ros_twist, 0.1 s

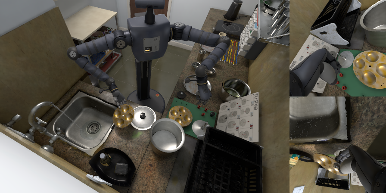R 419 -324 94, 99 7 9, 6 33 -94, 0, tips 15 41 124, 21 52 125, 4 51 124, -12 50 121, -28 51 109. L 585 206 205, 0 0 -100, -100 -9 0, 0, tips 21 -44 80, 18 -48 125, 6 -44 75, -10 -40 66, -22 -39 60. Base. Camera 1012 -303 1028, -56 16 -81, 26 96 1

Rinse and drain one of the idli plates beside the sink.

right_twist: {linear: {x: -0.047, y: -0.199, z: -0.036}, angular: {x: 0.21, y: 0.48, z: -0.50}}
right_gripper: {position: 0.000}
right_thumb: {thumb_x: 0.000, thumb_y: 0.000, thumb_z: 0.000}
right_index: {index_x: 0.000, index_y: 0.000, index_z: 0.000}
right_middle: {middle_x: 0.000, middle_y: 0.000, middle_z: 0.000}
right_ring: {ring_x: 0.000, ring_y: 0.000, ring_z: 0.000}
right_little: {little_x: 0.000, little_y: 0.000, little_z: 0.000}
left_twist: {linear: {x: 0.000, y: 0.000, z: 0.000}, angular: {x: 0.00, y: 0.00, z: 0.00}}
left_gripper: {position: 0.000}
left_thumb: {thumb_x: 0.000, thumb_y: 0.000, thumb_z: 0.000}
left_index: {index_x: 0.000, index_y: 0.000, index_z: 0.000}
left_middle: {middle_x: 0.000, middle_y: 0.000, middle_z: 0.000}
left_ring: {ring_x: 0.000, ring_y: 0.000, ring_z: 0.000}
left_little: {little_x: 0.000, little_y: 0.000, little_z: 0.000}
cmd_vel: {linear: {x: 0.000, y: 0.000}, angular: {z: 0.00}}
